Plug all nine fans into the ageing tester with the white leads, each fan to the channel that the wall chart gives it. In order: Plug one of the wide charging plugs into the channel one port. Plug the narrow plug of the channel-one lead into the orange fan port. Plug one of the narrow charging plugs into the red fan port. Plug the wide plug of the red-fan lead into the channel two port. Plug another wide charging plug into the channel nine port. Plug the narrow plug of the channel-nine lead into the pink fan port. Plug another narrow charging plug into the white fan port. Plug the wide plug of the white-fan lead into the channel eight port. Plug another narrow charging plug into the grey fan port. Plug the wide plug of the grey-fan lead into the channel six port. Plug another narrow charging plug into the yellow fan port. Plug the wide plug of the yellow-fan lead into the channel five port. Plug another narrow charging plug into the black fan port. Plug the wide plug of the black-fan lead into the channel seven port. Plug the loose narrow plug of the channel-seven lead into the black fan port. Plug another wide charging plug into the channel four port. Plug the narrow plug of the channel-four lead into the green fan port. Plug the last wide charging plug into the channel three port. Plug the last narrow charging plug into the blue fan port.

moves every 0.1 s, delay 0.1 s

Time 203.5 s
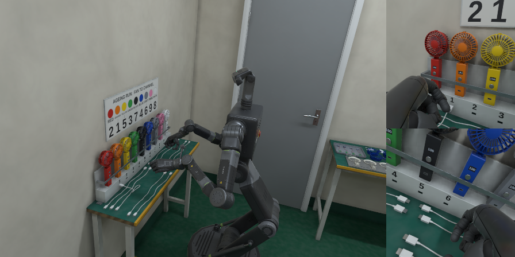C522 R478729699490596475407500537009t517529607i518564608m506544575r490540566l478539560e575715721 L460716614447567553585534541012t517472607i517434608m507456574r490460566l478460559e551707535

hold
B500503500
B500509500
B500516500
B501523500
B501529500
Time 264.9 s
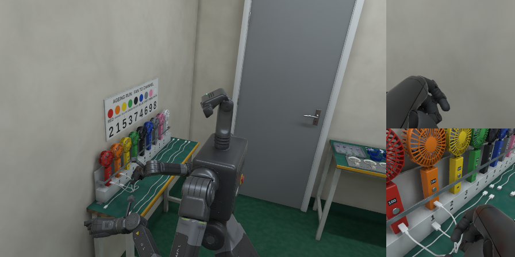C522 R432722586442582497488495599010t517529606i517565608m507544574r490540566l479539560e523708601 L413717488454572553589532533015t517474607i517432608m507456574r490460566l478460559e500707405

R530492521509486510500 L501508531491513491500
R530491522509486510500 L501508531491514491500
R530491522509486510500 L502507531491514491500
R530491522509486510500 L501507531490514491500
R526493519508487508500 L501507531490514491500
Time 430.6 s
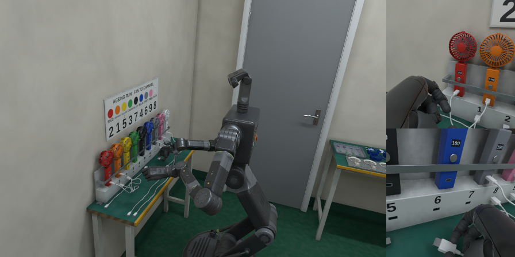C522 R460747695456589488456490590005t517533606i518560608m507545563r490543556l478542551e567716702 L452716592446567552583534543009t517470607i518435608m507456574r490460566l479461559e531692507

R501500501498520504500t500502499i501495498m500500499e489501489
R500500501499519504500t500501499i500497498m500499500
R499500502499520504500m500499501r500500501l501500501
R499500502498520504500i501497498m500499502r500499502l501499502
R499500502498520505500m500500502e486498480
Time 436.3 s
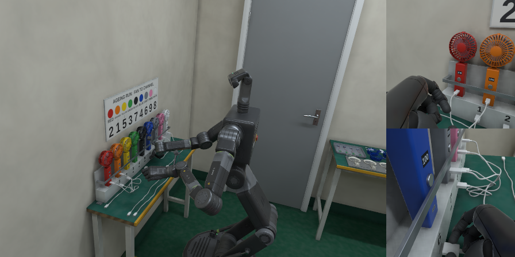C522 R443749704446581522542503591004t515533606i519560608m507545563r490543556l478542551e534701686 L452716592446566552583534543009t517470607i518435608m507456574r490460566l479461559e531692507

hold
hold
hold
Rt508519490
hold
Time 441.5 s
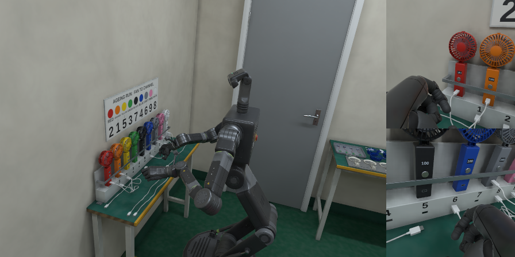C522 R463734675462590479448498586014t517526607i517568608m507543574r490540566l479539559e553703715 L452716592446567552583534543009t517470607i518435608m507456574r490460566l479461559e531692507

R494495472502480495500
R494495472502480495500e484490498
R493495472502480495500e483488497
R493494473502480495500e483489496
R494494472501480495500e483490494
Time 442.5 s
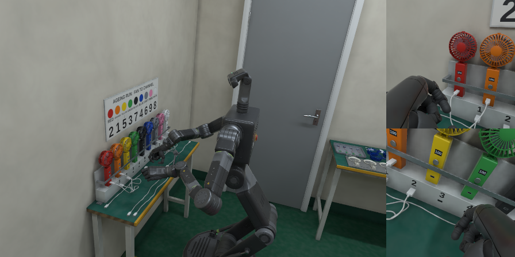C522 R457729647495596472407506536014t517526607i517568608m507543574r490540566l479539559e537693710 L452716592446567552583534543009t517470607i518435608m507456574r490460566l479461559e531692507

R500499497 L501499501
hold
hold
B500502500
B500508500
B500517500
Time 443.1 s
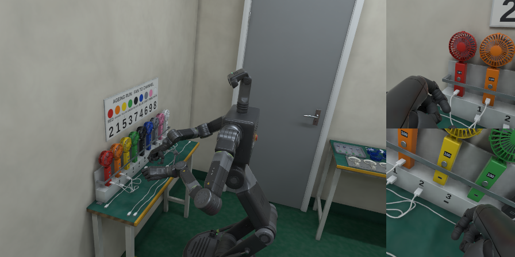C522 R457729645497596472406507533014t517526607i517568608m507543574r490540566l479539559e535692708 L452716592446567552583534543009t517470607i518435608m507456574r490460566l479461559e531692507

B500526499
B500534499
B500540499
B500547500
R500499500 B501552499
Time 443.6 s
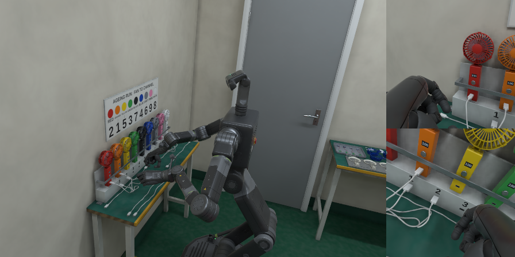C522 R452729631497596472406507533014t517526607i517568608m507543574r490540566l479539559e531692694 L447716578446567552584534543009t517470607i518435608m507456574r490460566l479461559e526692492

B501555499
B500557499
B500559499
B500559499
B500557499
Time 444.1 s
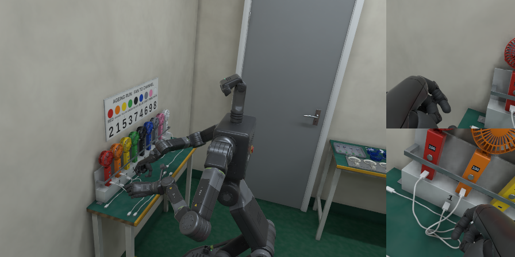C522 R442729603497596472406507533014t517526607i517568608m507543574r490540566l479539559e521692666 L436716550446567552584534543009t517470607i518435608m507456574r490460566l479461559e515692464

B500554499
B501549499
B501544499
B500537500
B500530500
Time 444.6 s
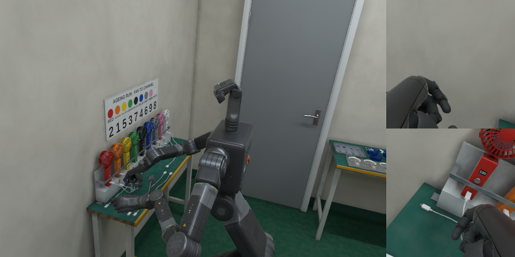C522 R433729576497596472406507534014t517526607i517568608m507543574r490540566l479539559e512692639 L427716523447567552584534542009t517470607i518435608m507456574r490460566l479461559e505693438

B500521500
B500512500
hold
hold
hold
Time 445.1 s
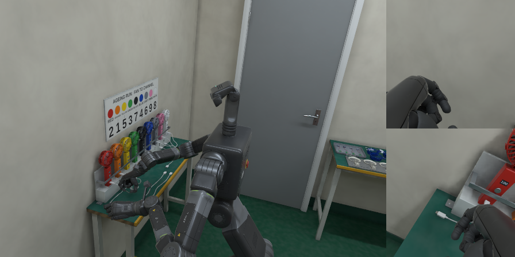C522 R430729567497596472406507534014t517526607i517568608m507543574r490540566l479539559e509692630 L424716514447567552584534542009t517470607i518435608m507456574r490460566l479461559e502693428

hold
hold
hold
hold
hold
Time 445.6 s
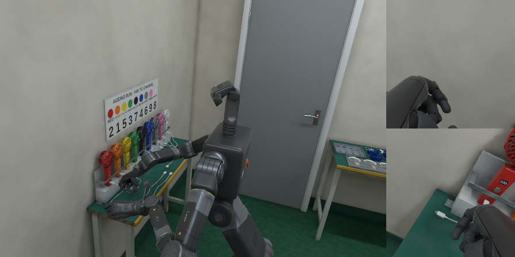C522 R430729567497596472406507534014t517526607i517568608m507543574r490540566l479539559e509692630 L424716514447566552584534542009t517470607i518435608m507456574r490460566l479461559e502692428

R497502503t500499500i500501500
R491506504t499493501i499506500
R481513506t498490502i498512502 L500499500
R473518509t497485509i498516510
R469521511500499500500t499485514i499514516
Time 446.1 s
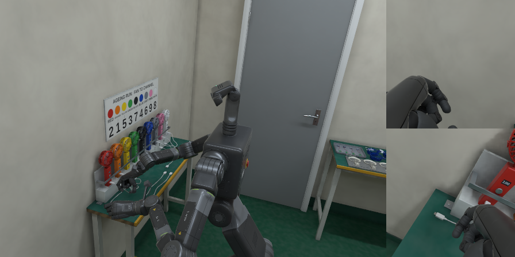C522 R426732568497596472406507533023t516520608i516574609m507543574r490540566l479539559e508692628 L424716514447567552584534542009t517470607i518435608m507456574r490460566l479461559e502692428

R470520511t501483514i500515513
R477516510t501483508i500512507
R486510507i500507502
R494504503i500505500
R498500501500500501500t499498500
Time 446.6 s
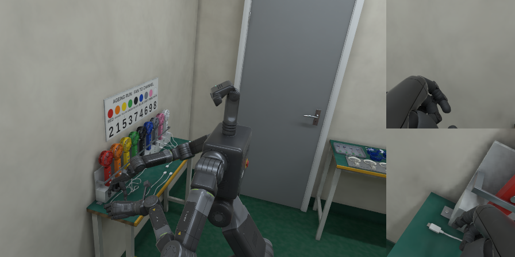C522 R413741572498596472406508532061t516495624i515598626m507543574r490540566l479539559e504691622 L424716514447567552584534542009t517470607i518435608m507456574r490460566l479461559e502692428

Rl500500501
R501499501
hold
hold
R499504496
R498509492
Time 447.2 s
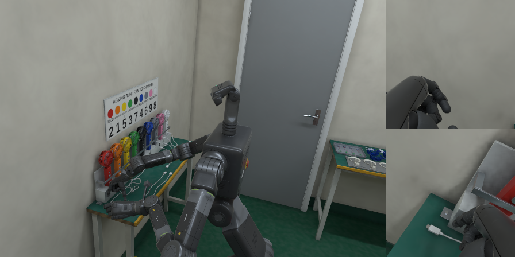C522 R412742573497596472406507532064t515493624i515601625m507543574r490540566l479539560e504691622 L424716514447567552584534542009t517470607i518435608m507456574r490460566l479461559e502692428

R497515488
R496518487
R498518490l500499500e497502487
R502515495
R511508496
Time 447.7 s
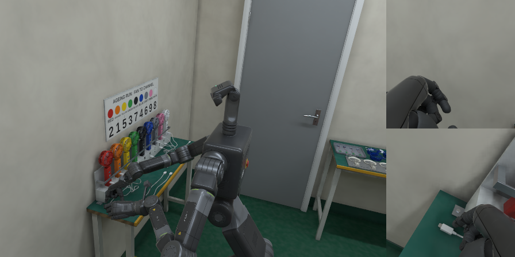C522 R411749567498596472406507532064t515493624i515601625m507543574r490540566l479539560e502693615 L424716514447567552584534542009t517470607i518435608m507456574r490460566l479461559e502692428

R520504494
R527502492l500501500
R528500493i500496501
R523494498
R516487504
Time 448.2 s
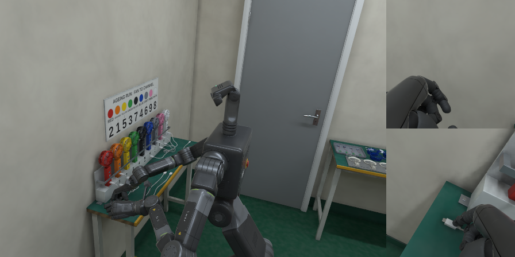C522 R419751564497596472406506532065t515493624i515602625m507543574r490540566l478539560e507697618 L424716514447567552584534542009t517470607i518435608m507456574r490460566l479461559e502692428

R508483507
R504484508i500501500
R501489505
hold
hold
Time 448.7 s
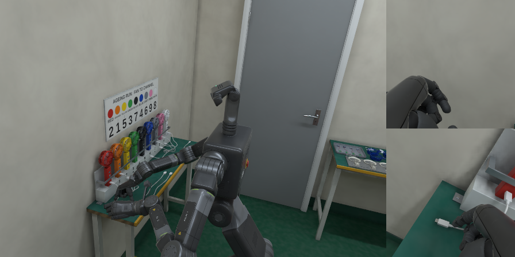C522 R424745566497596472406507533064t515493624i515601625m507543574r490540566l478539560e509697623 L424716514447567552584534542009t517470607i518435608m507456574r490460566l479461559e502692428

hold
R497500504500500501500t501503500i500498500e498497502
R492501508500500502500t501508500i500493500e497496502 L501499501
R484503514501500504500t500510499i500489498e496496501
R480504516501500504500t500511494i500489494
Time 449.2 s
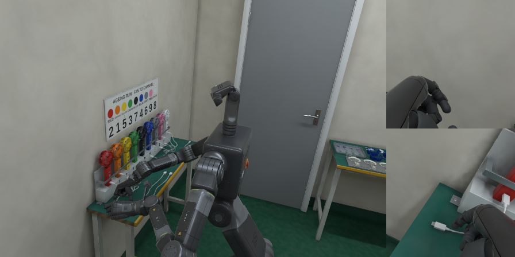C522 R421745568496596472406505533055t515499625i515595626m507543574r490540566l478539560e508696624 L424716514447567552584534542009t517470607i518435608m507456574r490460566l479461559e502692428

R482504514501500504500t500512487i500488487
R487502510501500503500t501511484i501489484
R494500506t501509488i501490489
R498499503t501511494i501490495
Rt501510498i501490499
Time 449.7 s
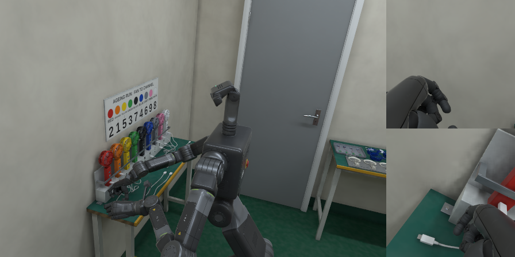C522 R414747573491596474405500532028t516517608i516576608m507543574r490540566l478539560e507694623 L424716514447567552584534542009t517470607i518435608m507456574r490460566l479461559e502692428

Rt501511499i501495500
Ri501495500
Rt499498499i500498499l501500499
Rt500501498i502491497m500500498r500501498l501500498
Rt500499500i500498500m499500500r500501500l501500500
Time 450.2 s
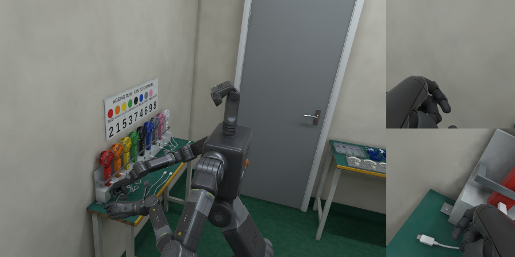C522 R414747573491596474405500533013t517526606i517566607m507543574r490540566l479539560e507694623 L424716514447567552584534542009t517470607i518435608m507456574r490460566l479461559e502692428

Rt501502501m500500501r500500501
R501498501t500501501i499502502r500500501l500500501
R505494498499500499500t501497507i499505508
R509490495499500497500t501481517i497521518
R512487494498500495500t501471517i498531516
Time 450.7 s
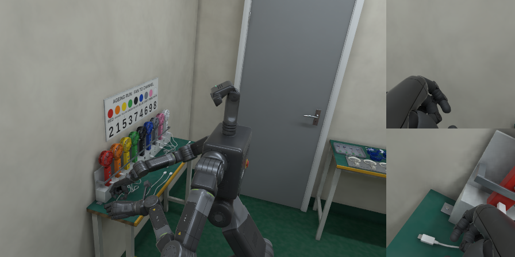C522 R415746573492596473405501533014t518526611i517568613m507543574r490540566l479539560e507694624 L424716514447567552584534542009t517470607i518435608m507456574r490460566l479461559e502692428

R512487494498500495500t499472510i499529507
R509491496t497483502
Rt497492499
hold
hold
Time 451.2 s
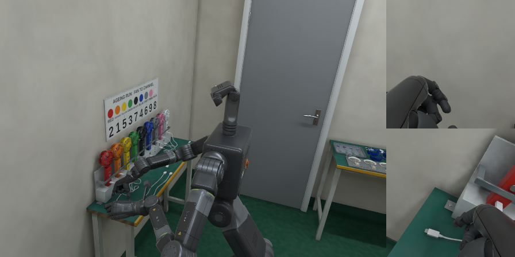C522 R419742570497596472406506533064t516493625i515601625m507543574r490540566l479539560e507694625 L424716514447567552584534542009t517470607i518435608m507456574r490460566l479461559e502692428

R499505495
R498511490
R497517487
R497519488
R500517491
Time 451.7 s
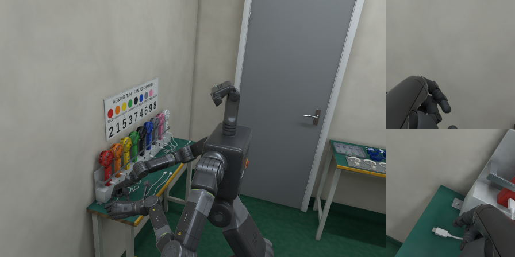C522 R418747566497596472406507532065t515492624i515601625m507543574r490540566l479539560e506695621 L424716514447567552584534542009t517470607i518435608m507456574r490460566l479461559e502692428

R505512496500500500500
R510501501e504501506
R513489504
R511483507
R506483507
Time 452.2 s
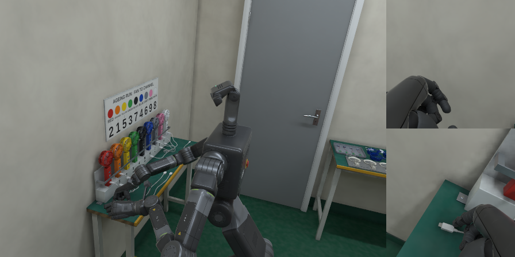C522 R422747566497596472406507532065t515492624i515601625m507543574r490540566l479539560e508696622 L424716514447567552584534542009t517470607i518435608m507456574r490460566l479461559e502692428

R501489505
R500495502
hold
R501499501
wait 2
R497500503500500501500t500503500i500498500
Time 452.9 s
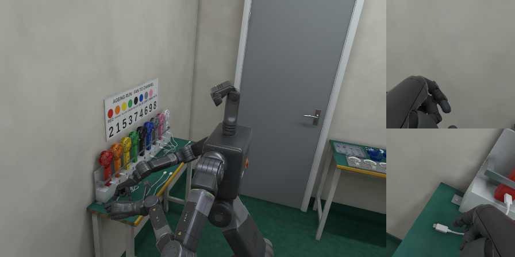C522 R422745567497596472406507532065t515492624i515601625m507543574r490540566l479539560e508696624 L424716514447567552584534542009t517470607i518435608m507456574r490460566l479461559e502692428

R493501507501500502500t500509500i500493500
R487502512501500503500t500511499i500489498
R483503515501500504500t500511494i500489494
R485503514501500504500t500511488i500488487
R489502510501500504500t500511484i501488484
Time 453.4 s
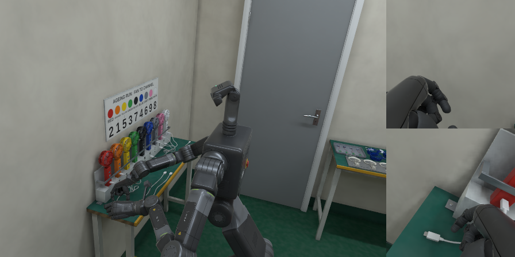C522 R416746571493596473405502532043t516507621i515587621m507543574r490540566l479539560e507695623 L424716514447567552584534542009t517470607i518435608m507456574r490460566l479461559e502692428

R495500506t500509488i501490489
Rt501511493i501490495
R500499501t501510497i501490499
Rt502511499i501495500
Rt501508500i501495500
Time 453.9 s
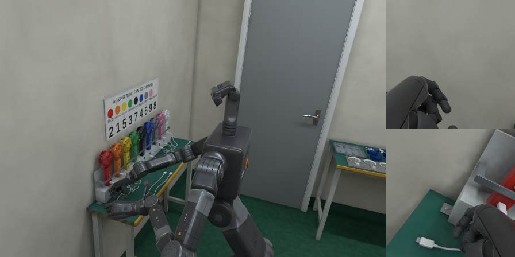C522 R414747573491596474405500533018t517523606i517569608m507543574r490540566l479539560e507695623 L424716514447567552584534542009t517470607i518435608m507456574r490460566l479461559e502692428

Rt499498500i500498499
Rt499497499i501494498m500500498r500500499l500500499
R503497500500500499500t500494505i499500505m500500499
R506495498500500498500t501487515i497516517
R510491496499500497500t501475518i497534518m500500501r500500501l500500501
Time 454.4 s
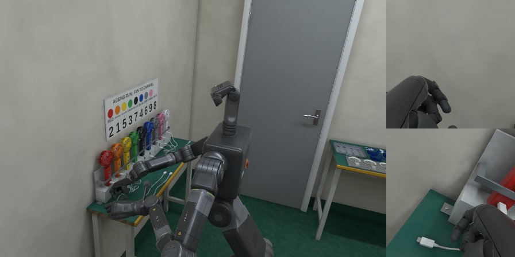C522 R415746573491596474405500533016t517523610i517566611m507543573r490540565l479539559e507695623 L424716514447567552584534542009t517470607i518435608m507456574r490460566l479461559e502692428

R514488494498500496500t500474512i499532510e500496507
R514488495498500496500t499481503
R510491496499499497500t498491499
R506495498t498496499
R503497499500500499500
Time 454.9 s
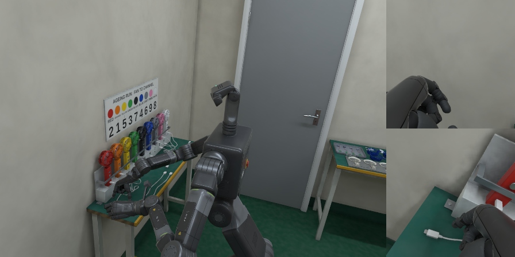C522 R420742570497596472406506532063t516493624i515599626m507543574r490540566l479539560e507694626 L424716514447567552584534542009t517470607i518435608m507456574r490460566l479461559e502692428

R501499501
hold
hold
R497501502500498501500t500506500i500498499
R491504505500496502500t500511500i500493499
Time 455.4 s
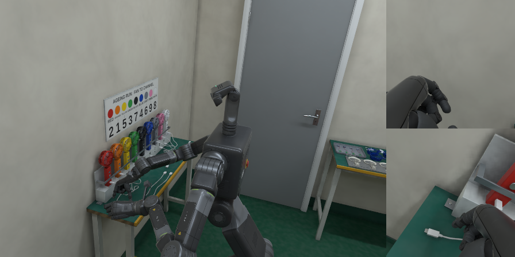C522 R420742570497596472406507532064t515492624i515599626m507543574r490540566l479539560e507694626 L424716514447567552584534542009t517470607i518435608m507456574r490460566l479461559e502692428

R483508509501493503500t500512498i500492500
R479511511501492504500t500511492i500494498
R481510510501492504500t500513484i500492490
R486506507500494504500t500510485i500489484
R492501505t501510490i501490484
